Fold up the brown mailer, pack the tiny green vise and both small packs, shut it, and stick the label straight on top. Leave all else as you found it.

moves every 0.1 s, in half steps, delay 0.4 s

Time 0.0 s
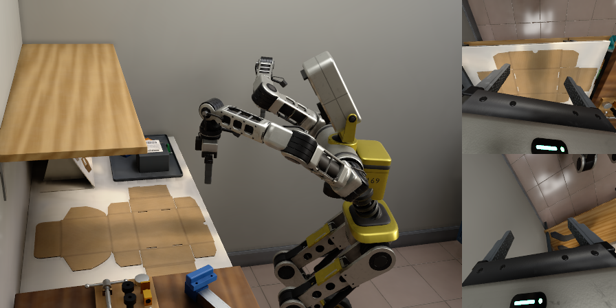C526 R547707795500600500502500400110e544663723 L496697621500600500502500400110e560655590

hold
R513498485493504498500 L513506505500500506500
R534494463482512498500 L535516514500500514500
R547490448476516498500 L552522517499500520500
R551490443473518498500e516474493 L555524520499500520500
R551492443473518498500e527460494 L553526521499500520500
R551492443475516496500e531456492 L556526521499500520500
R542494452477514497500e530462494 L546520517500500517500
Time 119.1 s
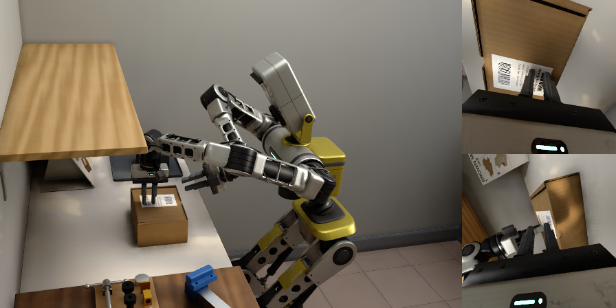C526 R475714634407537492537593503020e497658690 L449725616497600499404497473018e519669592

R419496563500474500500e501528658 L529488511
R422496560500476500506 L558492517
R439496546500480500500e512544615 L573498522
R458498531500486500500e508544578 L569502520
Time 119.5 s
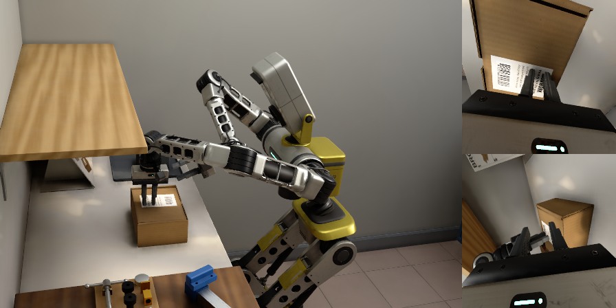C526 R467712648412537470535593512039e491654721 L449725616497600499404497473018e519669592

R480500516e503528538 L544514511
R494500505 L515526505
L501520501
L500510500
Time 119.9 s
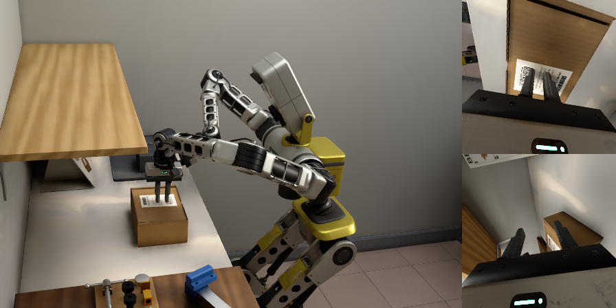C526 R450712661419537454532593519060e493662751 L462724619496600499404496473018e525664585

L500500500
L497488506
L488486536e486492532
L480492566e473496553
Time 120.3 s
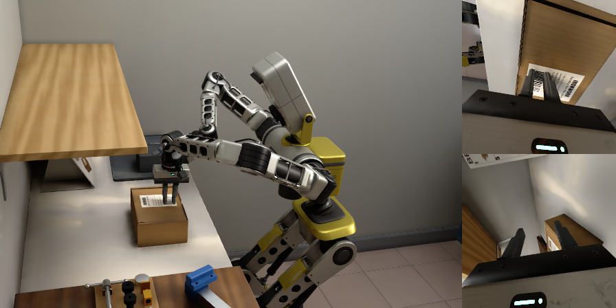C526 R449711663420537453532593519060e494665756 L465726620496600499404496473018e527662582

L484512553e478506538
L495524518e488510511
L499518499e499506499
L500508497
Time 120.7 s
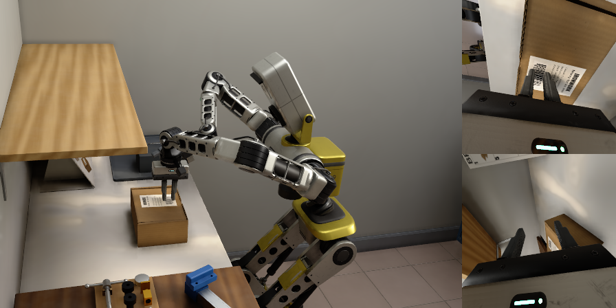C526 R449711662420537453532593519060e494665756 L464724625497600499404497473018e526662585

L500488497
L500462492500500500538
L505436470
L510424447500500500540e530472477
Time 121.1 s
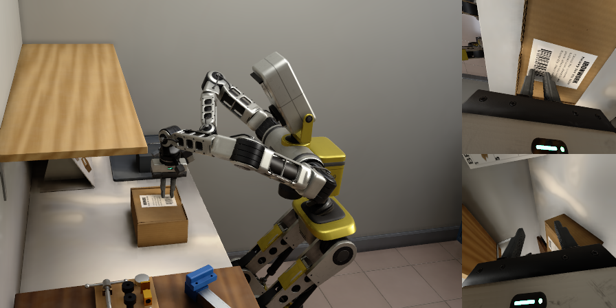C526 R449711663420537453532593519060e494665756 L463726630496600499404496473018e523663590

L512420434500500500540e533472474
L512424434500500500540e530478477
L510442449500500500523e522484485
L505462468
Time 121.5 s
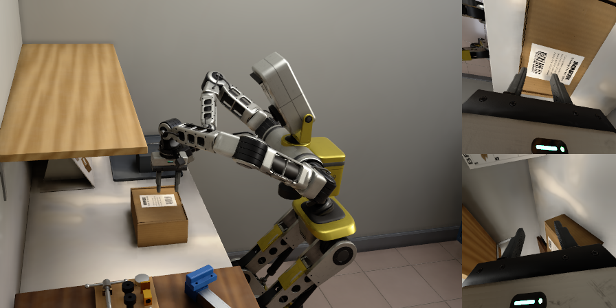C526 R449712663420537453532593519060e494665756 L463718628497600499404496473048e525660588

L502482484
hold
hold
hold
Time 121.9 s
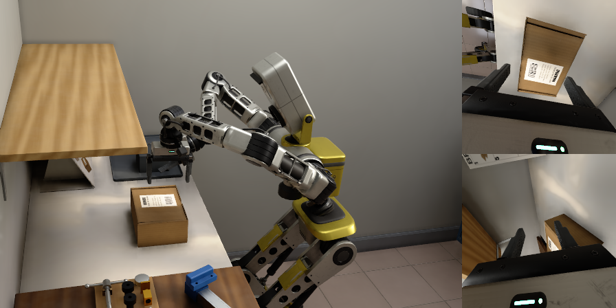C526 R449712662420537453532593519060e494666756 L465702614496600500404496473110e532656584

hold
hold
hold
hold
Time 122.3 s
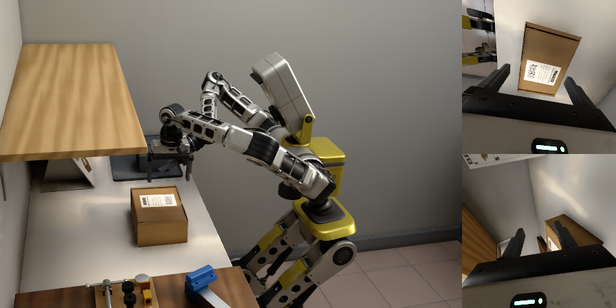C526 R449711663420537453532593519060e494665756 L465701612496600499404496473110e532655583

hold
hold
hold
hold
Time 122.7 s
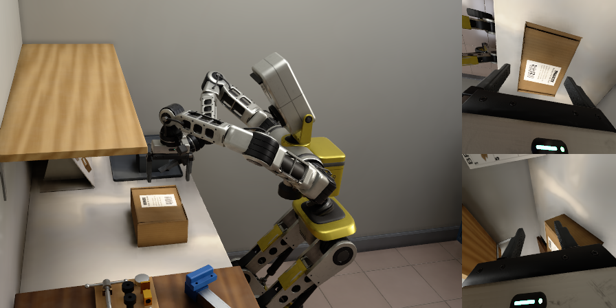C526 R449712663420537453532593519060e494665756 L465701612496600499404496473110e532655583

hold
hold
hold
hold
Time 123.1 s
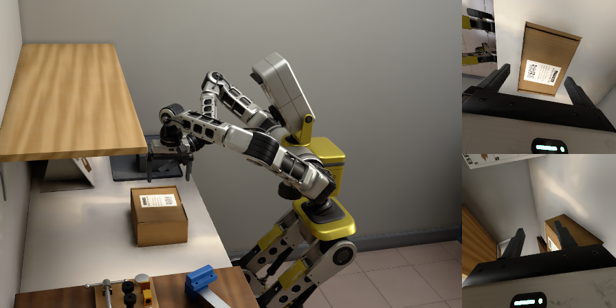C526 R449712663420537453532593519060e494665756 L465701612496600499404496473110e532655583

done
